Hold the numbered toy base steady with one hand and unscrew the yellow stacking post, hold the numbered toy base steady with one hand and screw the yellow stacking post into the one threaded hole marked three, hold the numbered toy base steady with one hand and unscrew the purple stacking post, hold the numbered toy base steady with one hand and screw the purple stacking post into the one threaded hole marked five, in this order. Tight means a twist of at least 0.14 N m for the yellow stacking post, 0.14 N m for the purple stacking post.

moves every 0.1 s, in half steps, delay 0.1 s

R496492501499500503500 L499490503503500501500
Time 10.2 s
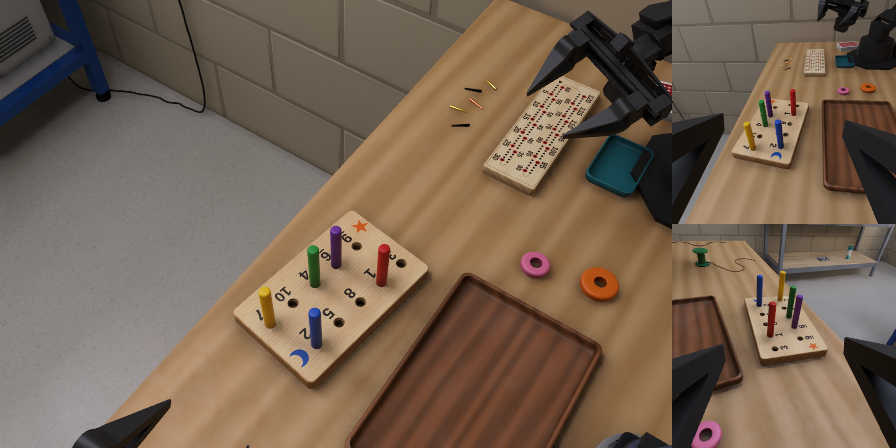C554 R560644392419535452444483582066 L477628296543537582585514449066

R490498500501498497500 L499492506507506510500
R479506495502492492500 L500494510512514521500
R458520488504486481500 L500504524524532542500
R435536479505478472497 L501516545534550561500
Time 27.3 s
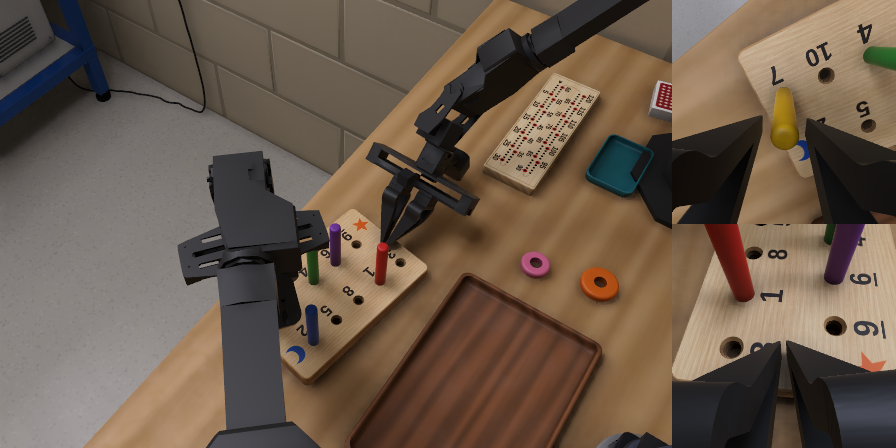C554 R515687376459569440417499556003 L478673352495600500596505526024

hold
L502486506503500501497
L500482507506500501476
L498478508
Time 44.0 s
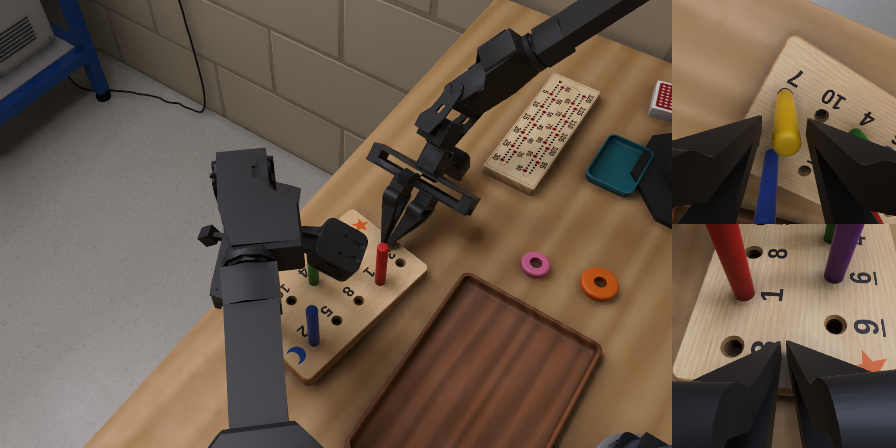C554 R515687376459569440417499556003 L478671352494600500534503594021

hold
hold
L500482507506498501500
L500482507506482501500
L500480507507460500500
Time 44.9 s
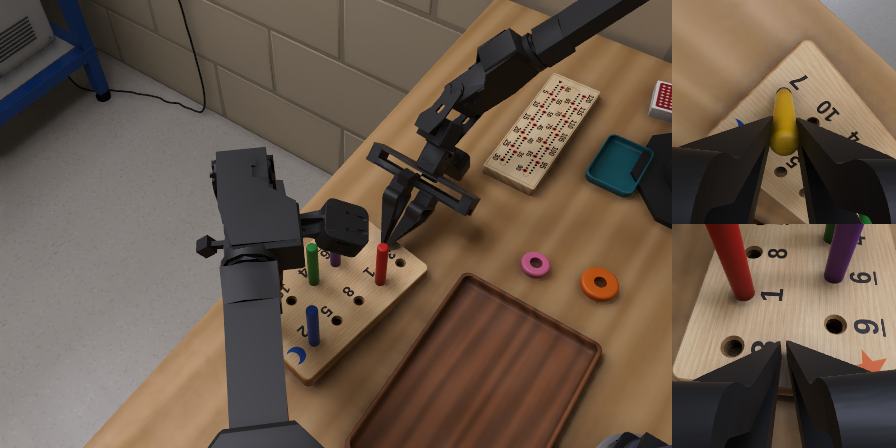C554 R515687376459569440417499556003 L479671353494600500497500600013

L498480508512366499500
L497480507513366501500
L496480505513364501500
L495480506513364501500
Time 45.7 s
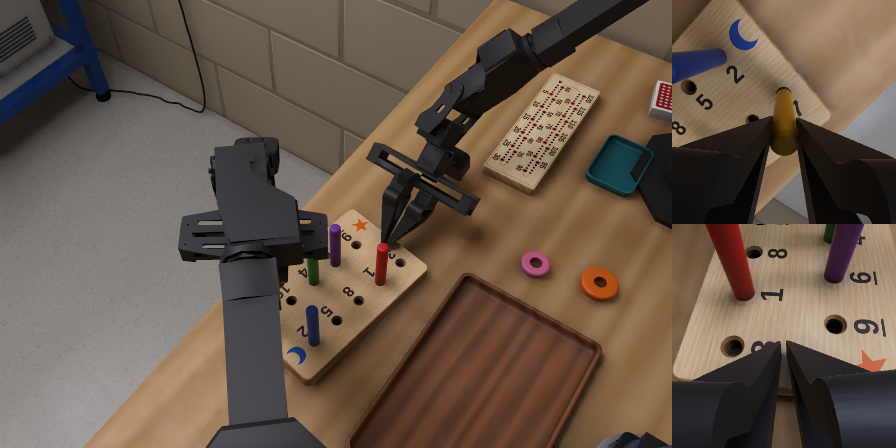C554 R515687376459569440417499556003 L478671353494600499401494491013

L496466501515364497500
L496464501514366495500
L498478497505372479500
L501494494499382460500
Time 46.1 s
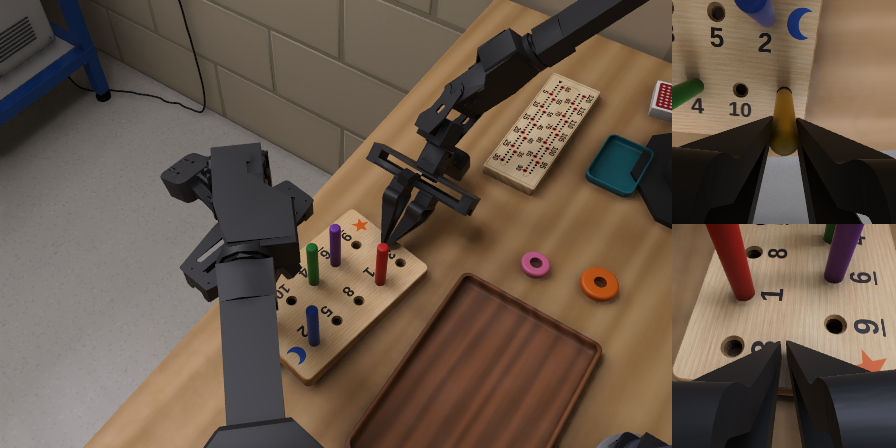C554 R515687376459569440417499556003 L478671353495600499438496422013

L504500495496396433500
L505498497498408415500
L506484498506416416500
L504468499514418435500
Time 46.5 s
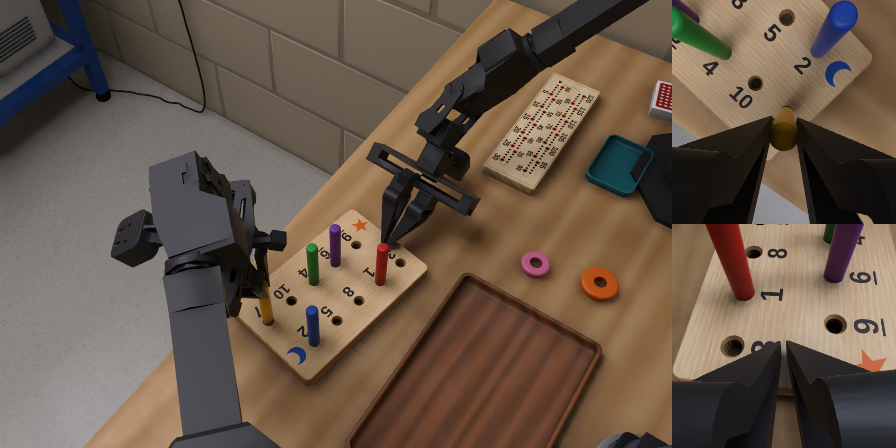C554 R515687376459569440417499556003 L478672352525597502498503400013

L506460501517416462500
L504458502516412482500
L504458502515412494500
L502458503516412499500
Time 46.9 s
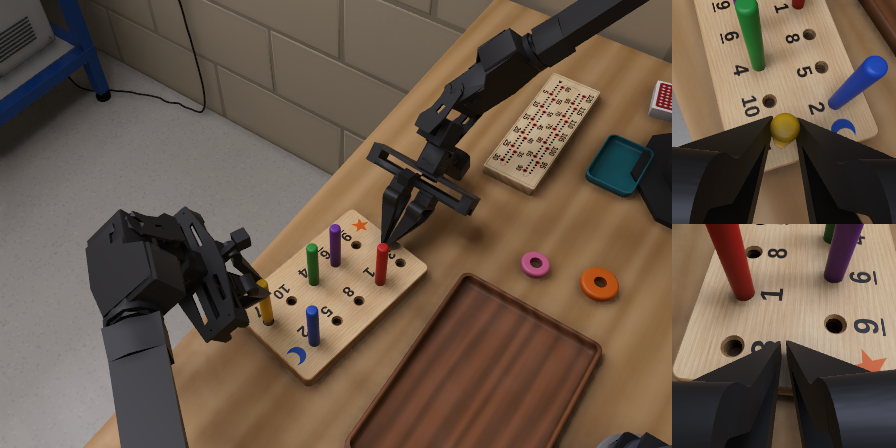C554 R515687376459569440417499556003 L479673352545586524546500411013

L502458503516412502500
L502458506517412503500
L502460506515414504500
L502458506515420504500
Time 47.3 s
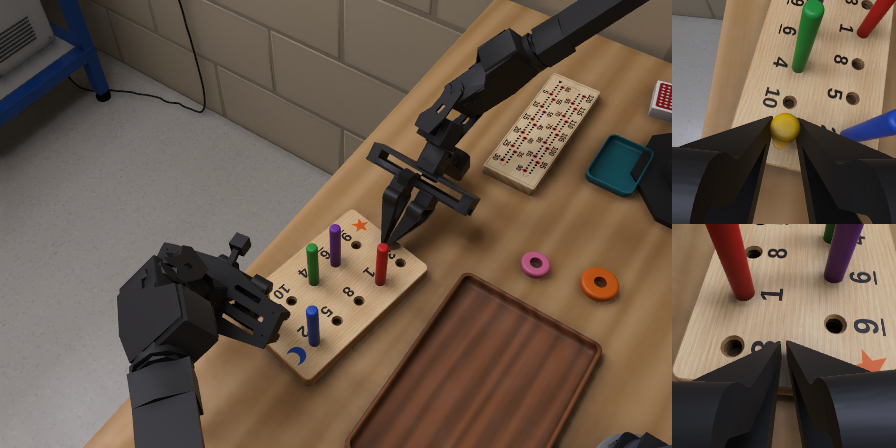C554 R515687376459569440417499556003 L479672352527584546584502446013

L501452504515436504500
L501446504515456504500
L500438507513476505500
L497434509513490505500
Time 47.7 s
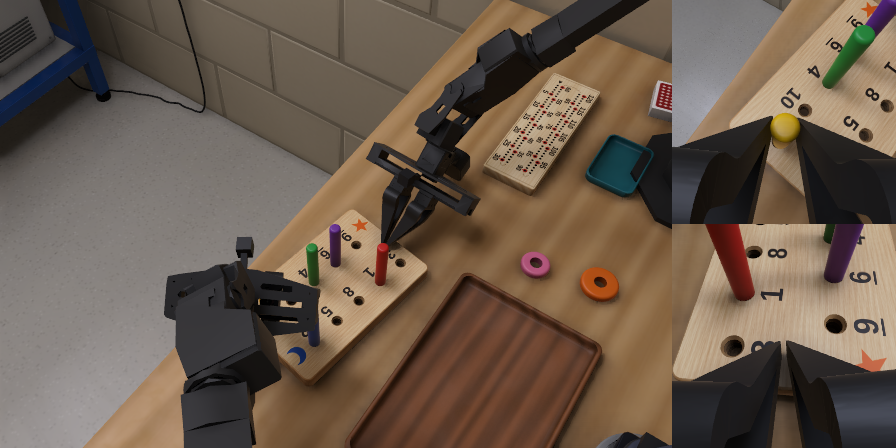C554 R515687376459569440417499556003 L480670352506583555599503485013

L497440509
hold
hold
hold
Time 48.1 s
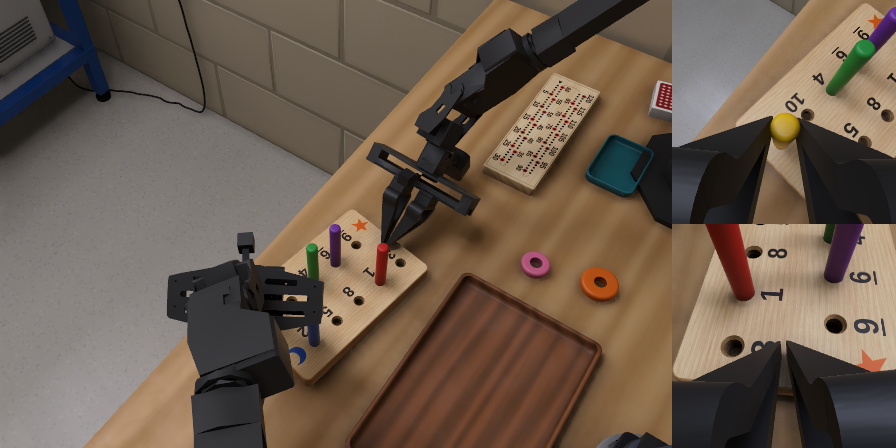C554 R515687376459569440417499556003 L479668352502582557599505489013

L512454511508504502500
L528456513507506500500
L552460520506512501500
L573464533503516501500
L585464546503518501500
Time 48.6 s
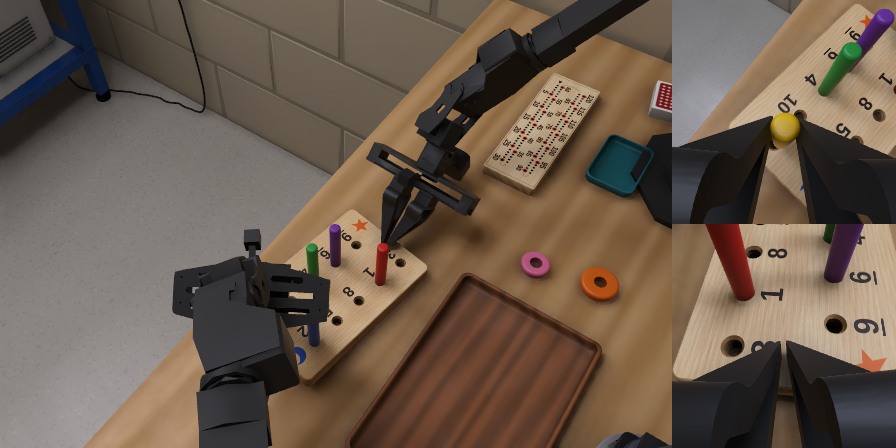C554 R515687376459569440417499556003 L484666353504583556599505486013

L587472557503518501500
L585476565503518501500
L585478568504516502500
L585482568504516499500
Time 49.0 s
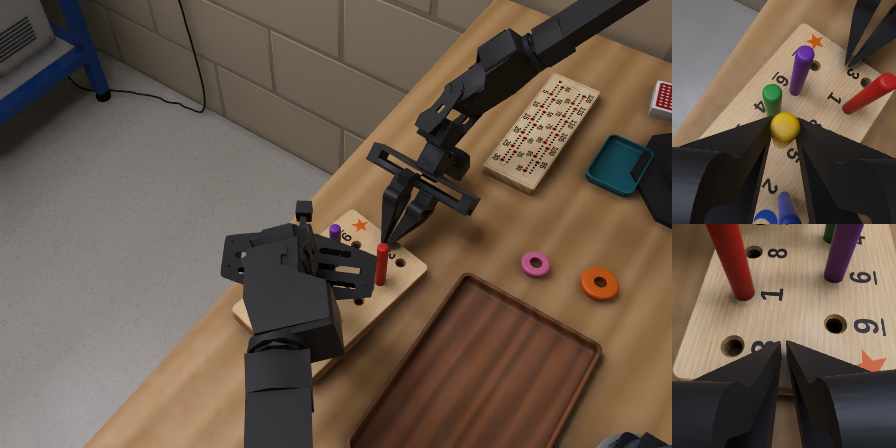C554 R515687376459569440417499556003 L496665360509583555597505477013

L585486565504516499500
L584490556504516499500
L582492546504516499500
L573492533504514499500
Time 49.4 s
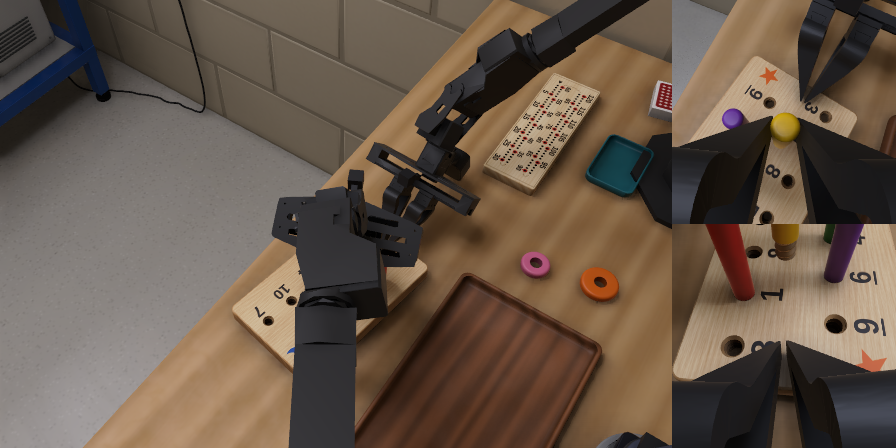C554 R515687376459569440417499556003 L511666371514583554594505468013

L562492521506512498500
L546494510504508499500
L529494504504506499500
hold
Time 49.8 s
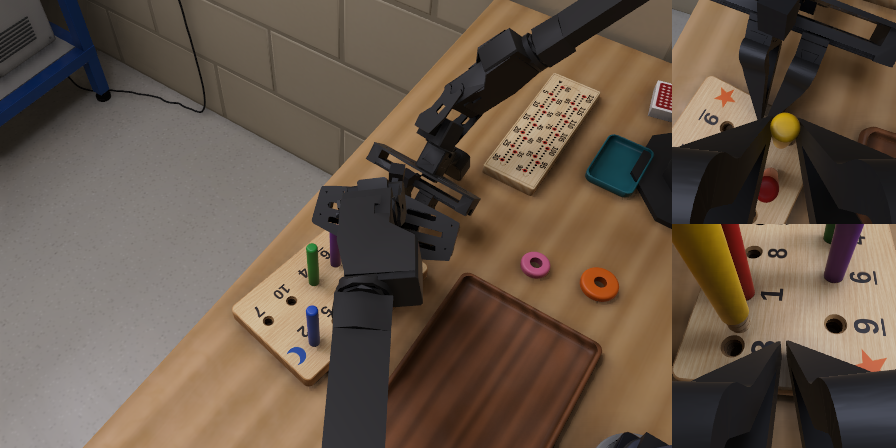C554 R515687376459569440417499556003 L519668373517584552592505462013

L509484506
hold
hold
L503492505
L503498505
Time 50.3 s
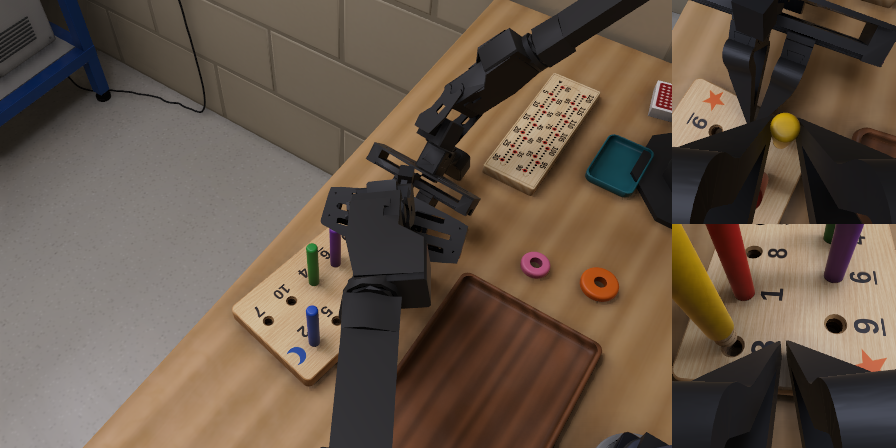C554 R516687376459569440417499556003 L521669373518583552592505461013

L502502503
L503504501
L503500501
L503498501
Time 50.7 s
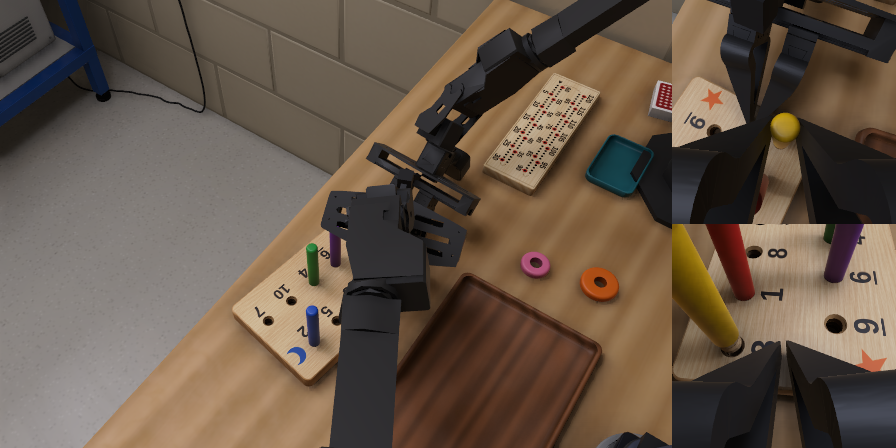C554 R516687376459569440417499556003 L521671373518583553592505461013

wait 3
L502490503
L503488505
L505490504503502501500
L504494502501504502500
L502494503500520500500
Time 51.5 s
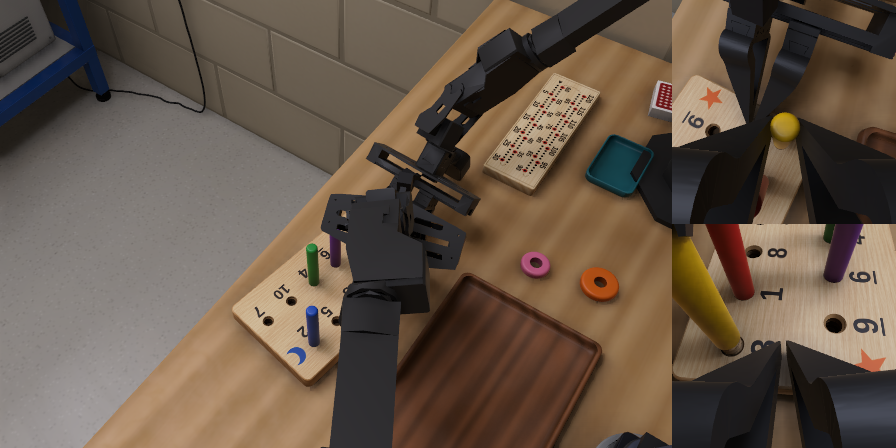C554 R516687376459569440417499556003 L521672373518583553592505461013

L498496504500538500500
L498496504497552499500
L496492505499554498500
L497480507502538499500
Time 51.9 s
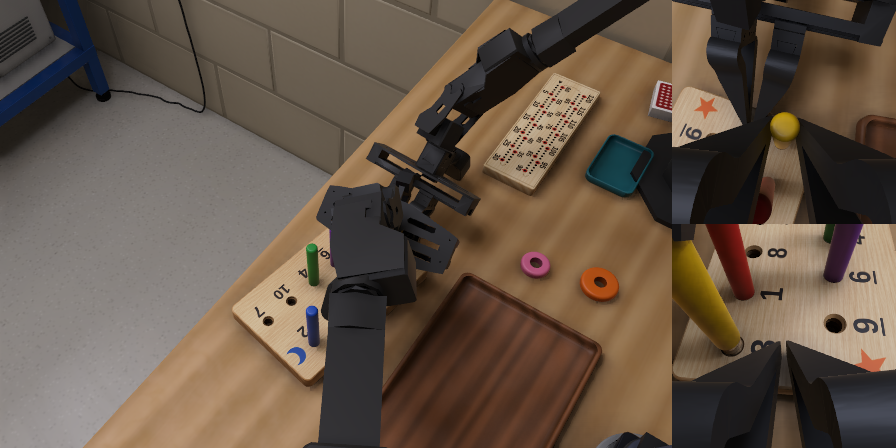C554 R516687376459569440417499556003 L521672373526584548584506445013

L498464508506520498500
L500448510509506496500
L500436514512500497500
L500430517514500495500
